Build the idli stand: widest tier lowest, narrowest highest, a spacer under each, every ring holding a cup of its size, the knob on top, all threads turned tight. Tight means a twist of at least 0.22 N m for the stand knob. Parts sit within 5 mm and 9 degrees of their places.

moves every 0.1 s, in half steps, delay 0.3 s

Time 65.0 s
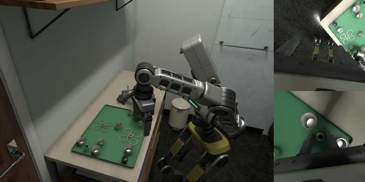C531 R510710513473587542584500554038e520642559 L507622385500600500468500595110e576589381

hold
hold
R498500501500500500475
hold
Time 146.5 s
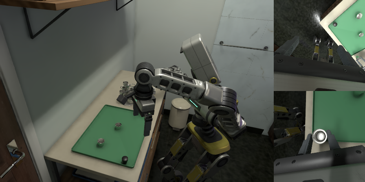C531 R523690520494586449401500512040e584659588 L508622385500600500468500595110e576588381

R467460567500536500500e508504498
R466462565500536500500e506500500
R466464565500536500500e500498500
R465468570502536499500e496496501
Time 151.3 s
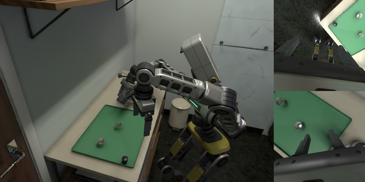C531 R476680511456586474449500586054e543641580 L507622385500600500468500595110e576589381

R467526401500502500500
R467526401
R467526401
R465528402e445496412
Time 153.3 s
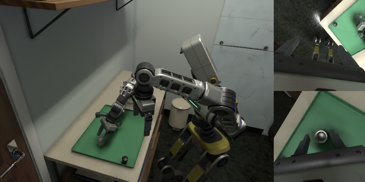C531 R453706444455586475451500587057e506644522 L507622385500600500468500595110e576589381

R500508500
R500504500
R500502500
R500500500500500500474
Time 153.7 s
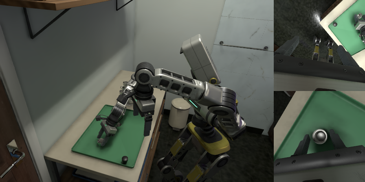C531 R453711444455586475451500587057e506646522 L508622385500600500468500595110e576589381

hold
hold
R500500500
hold
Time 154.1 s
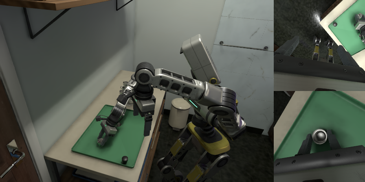C531 R453711444455586475451500587040e506646522 L508622385500600500468500595110e576589381

hold
R500474500
R501446504e500470508
R505428528500506500500e504458528
R509430556500512500500e511456555
R515442583500516500500
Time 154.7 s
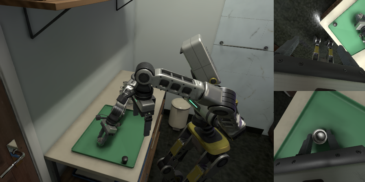C531 R453706444455586475451500587040e506644523 L507622385500600500468500595110e576589381

R519454599499520498500
R521462606499524498500
R520466609502526499500
R520468611502526499500
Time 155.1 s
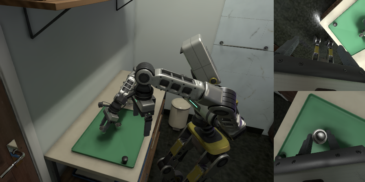C531 R456693460452585480461500592040e510636537 L507622385500600500468500595110e576589381

R521472613500528500500
R521472613500528500500e550494575
R521474613502528499500e553496571
R523474612501530498500e555500566
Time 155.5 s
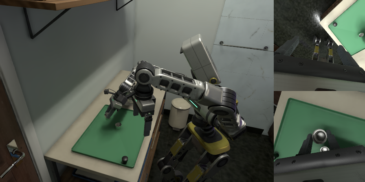C531 R461686483449585489480500598040e518635555 L507622385500600500468500595110e576589381

R523476612499530498500
R523476612500530500500
R523476612502528499500
R523478612502528499500
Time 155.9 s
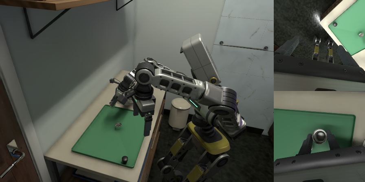C531 R465681504448586499498500600040e527634566 L507622385500600500468500595110e576589381

R524480612500528500500
R524480612500526500500
R524480612502524499500
R524482610502524499500
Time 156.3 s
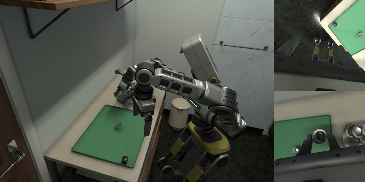C531 R471675531450586511522501598040e544640580 L507622385500600500468500595110e576589381

R525486605500522500500
R522492587500516500500
R518498564502510499500
R511502532502506499500
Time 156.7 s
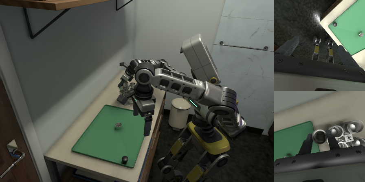C531 R476672554452586519538500593040e557645586 L507622385500600500468500595110e576589381

hold
hold
hold
hold
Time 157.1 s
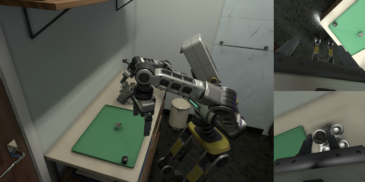C531 R479671563453586522543500590040e562648588 L508622385500600500468500595110e576589381

R498514501
R498528501e506508500
R500538500e509510502
R500540500e511512501
R502534499e509506502
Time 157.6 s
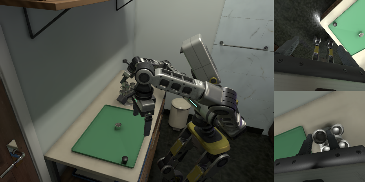C531 R479674563454586522543500591040e563648588 L508622385500600500468500595110e576589381

R499522498
R500512500
R500506500500500500510
hold
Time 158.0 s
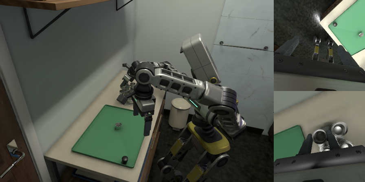C531 R479681563453586522543500591040e564649588 L507622385500600500468500595110e576589381

hold
hold
hold
hold
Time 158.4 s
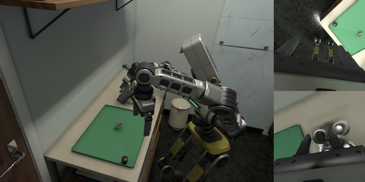C531 R479682563453586522542500591050e565649588 L507622385500600500468500595110e576589381

R511478495
R523458485
R529452461500494500500
R523462433499488498500
R510488410499480498500
R498514395500474500500
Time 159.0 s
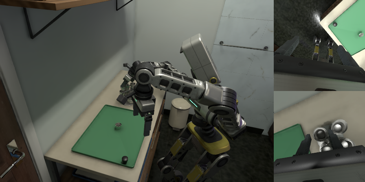C531 R482676560453586522542500591050e564649588 L508622385500600500468500595110e576589381

R491530391500472500500
R489534391500470500504
R487536392498468501500
R487538392498468501500
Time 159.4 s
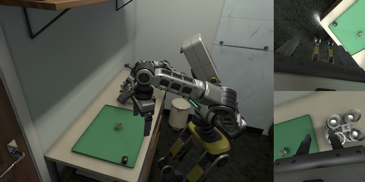C531 R483675541450586514527500596050e555645585 L508622385500600500468500595110e576589381

R485540394500468500500e433478460
R485540394500468500500e431476455
R486540396498468501500
R486544398498470501503
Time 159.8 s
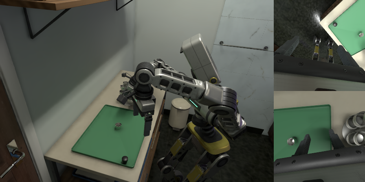C531 R480683518448586503505500600054e541640578 L508622385500600500468500595110e576589381

R485548400500472500500
R487546406500474500500
R490542426500480500500e457500450
R493534450498486501500 Le498502501
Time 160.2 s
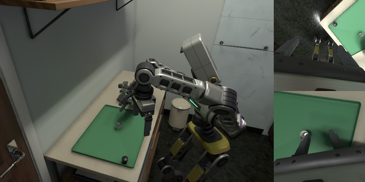C531 R477692495449586491482500598057e527638567 L508622385500600500468500595110e576588381

R495518474
hold
hold
hold
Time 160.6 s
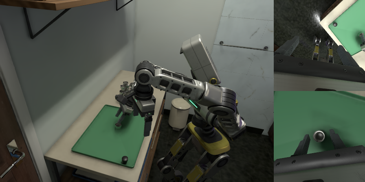C531 R475701481451586484469500595057e520638558 L507622385500600500468500595110e576589381

hold
R502516501
R504532501
R502540501
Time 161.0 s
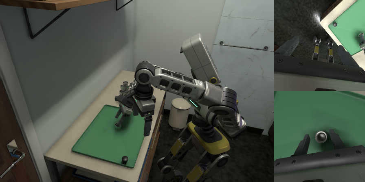C531 R475701481451586484469500595057e520638558 L507622385500600500468500595110e576589381

R500536500
R500528500
R500520500
R500510500
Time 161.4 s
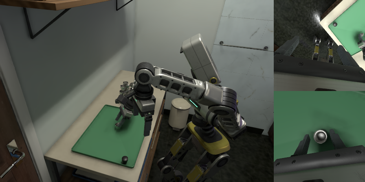C531 R476708481451586484469500595057e519641557 L507622385500600500468500595110e576589381

R501504502
hold
hold
R500500500500500500474
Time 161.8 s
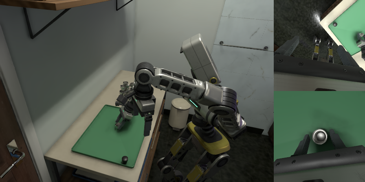C531 R476711481451586484469500595057e519642557 L507622385500600500468500595110e576589381

hold
hold
hold
hold
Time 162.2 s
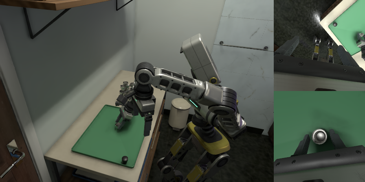C531 R476711481451586484469500595041e519642557 L508622385500600500468500595110e576589381

hold
R500474500
R501446502
R504420513500506500500
R509410533500512500500
R515416560500518500500
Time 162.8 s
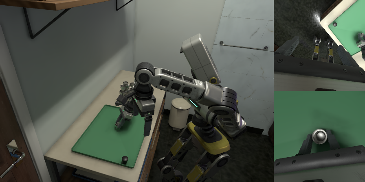C531 R476707481451585484469500595041e520640558 L507622385500600500468500595110e576589381

R518430582502522499500
R522442596502524499500
R524452601500526500500
R525460605499526498500
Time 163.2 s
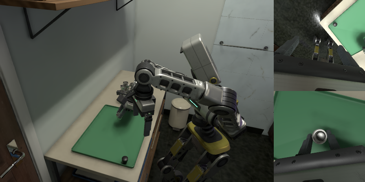C531 R478690491449585489479500598041e528636568 L507622385500600500468500595110e576589381

R525464607501528498500
R526468609502528499500
R524472610500528500500
R524474612500528500500
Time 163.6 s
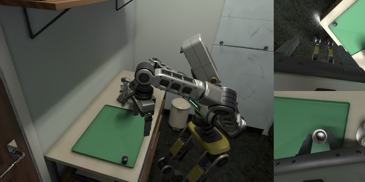C531 R483680512449586498497501600041e543640580 L508622385500600500468500595110e576589381

R524476612502526499500e575542523
R524480610502524499500
R521486606500522500500
R514494589502518499500
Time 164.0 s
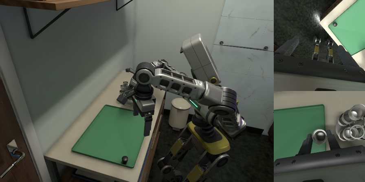C531 R489673536449586508517501598041e560647587 L507622385500600500468500595110e576589381

R507502564502512499500
R503504532
R501502510500502500500
hold
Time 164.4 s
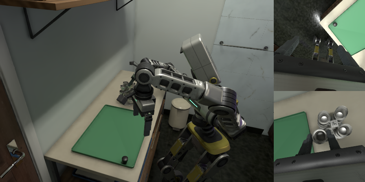C531 R493671556451586516531500595041e572654589 L508622385500600500468500595110e576589381

hold
R500514500
R500528500
R501538502501500502500e518514499
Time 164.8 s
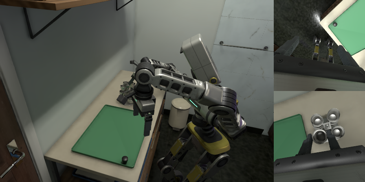C531 R493672559452586517533500595041e573654589 L507622385500600500468500595110e576589381

R500540500e516514500
R500532500
R502524499
R500512500
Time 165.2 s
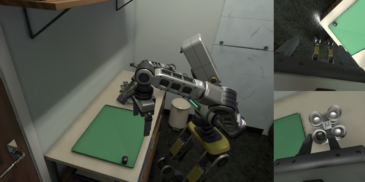C531 R493679559451586517533500595041e576656589 L507622385500600500468500595110e576588381

R500506500500500500510
hold
hold
hold
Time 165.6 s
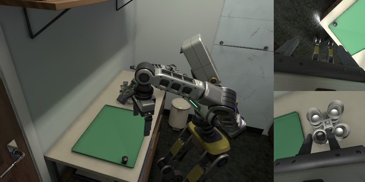C531 R493682559451586517533500595051e577656589 L508622385500600500468500595110e576589381

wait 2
R500474500
R500448494
R499442467499498496500
R498454438498496494500
R498478409498494492500
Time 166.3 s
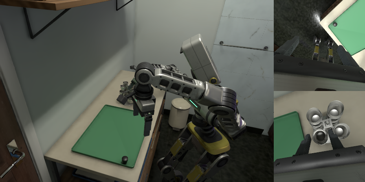C531 R493679559451585517533500595051e575655589 L507622385500600500468500595110e576589381

R497502393497492490500
R498516387497490488500
R500520386497490488500
R500520386497488488500e414450457
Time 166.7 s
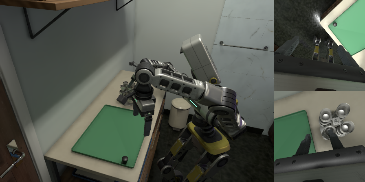C531 R493671544454588514529500596051e560647587 L508622385500600500468500595110e576589381

R498522387497488488500
R498522388497488488500
R500524388496488487500
R498522388496488487500
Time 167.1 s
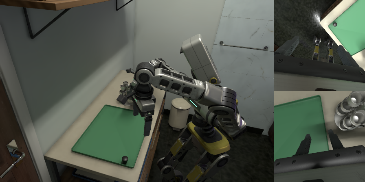C531 R493675520461592509522499598051e541636578 L507622385500600500468500595110e576588381

R498524388496488487497
R500526388496488487500e436478410
R500526388496488487500
R499526390499488488500
